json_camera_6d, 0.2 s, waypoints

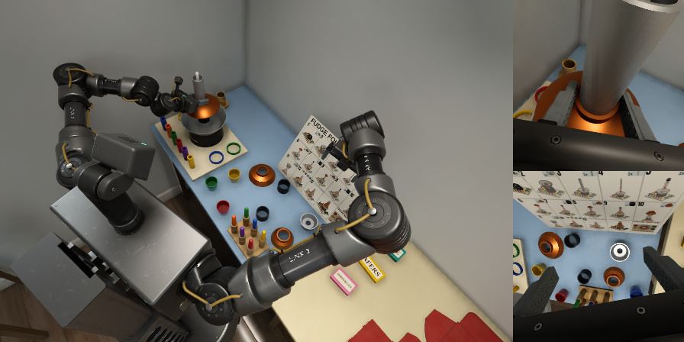R 273 -12 954, -7 34 94, 76 62 -17, 110. L -239 -310 1238, 50 -32 80, 80 52 -29, 53. Base. Camera 1867, 4 -55 -83
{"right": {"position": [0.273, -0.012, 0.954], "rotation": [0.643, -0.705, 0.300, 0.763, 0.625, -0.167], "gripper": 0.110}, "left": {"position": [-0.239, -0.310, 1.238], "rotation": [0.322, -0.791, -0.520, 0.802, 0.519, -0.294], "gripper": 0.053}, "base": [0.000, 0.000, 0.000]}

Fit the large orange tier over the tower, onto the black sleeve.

{"right": {"position": [0.273, -0.011, 0.954], "rotation": [0.643, -0.705, 0.300, 0.763, 0.624, -0.167], "gripper": 0.110}, "left": {"position": [-0.241, -0.290, 1.268], "rotation": [0.321, -0.790, -0.522, 0.801, 0.521, -0.296], "gripper": 0.044}, "base": [0.000, 0.000, 0.000]}
